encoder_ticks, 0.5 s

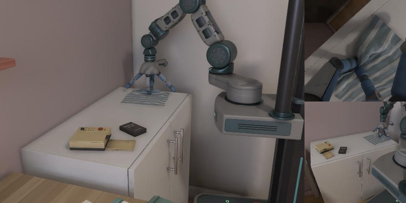R joints 54 -35 26 111 0 43 -106, 509 -253 19, 1 0 -100, 5 100 0, 0, tips 0 -8 159, 124 0 138, 0 10 159, -124 0 138. Torso joints 535. Camera 196 1298 506, 18 -93 -33, -98 -19 -1
2661,1646,2349,3307,2049,2533,845,0,0,-8,159,124,0,138,0,10,159,-124,0,138,535

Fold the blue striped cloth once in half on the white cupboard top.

2659,1645,2353,3310,2044,2528,848,0,0,9,150,114,0,146,0,-13,146,-114,0,146,535
